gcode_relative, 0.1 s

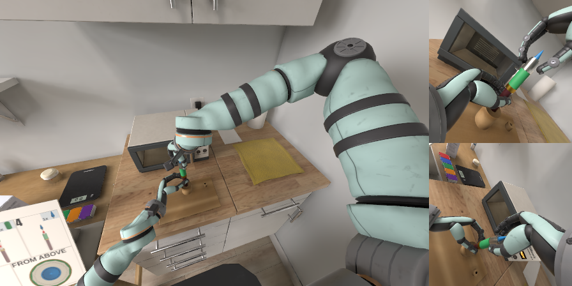R 440 -21 311, -2 -6 -100, 90 44 -4, 26, tips 13 20 104, 20 58 105, 5 59 105. L 439 -24 225, 26 -96 -8, -97 -26 0, 9, tips 13 -28 106, 19 -50 104, 3 -50 102. Base. Camera 114 -27 673, 71 -24 -66, -30 -95 2

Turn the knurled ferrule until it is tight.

T1 G91 G1 X0.0 Y0.0 Z0.0 A0.4 B0.0 C3.9 S26.3
T2 G91 G1 X0.0 Y0.0 Z0.0 A0.0 B0.0 C0.0 S0.0
